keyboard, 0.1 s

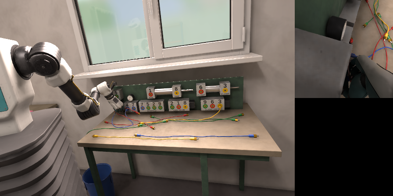R -285 438 1203, -24 84 48, 83 43 -35, 0, tips 12 37 106, 19 58 108, 6 45 63, -10 43 56, -22 42 51. Base. Camera 478, -4 29 96, 99 14 0

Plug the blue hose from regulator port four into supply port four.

> a1 s2
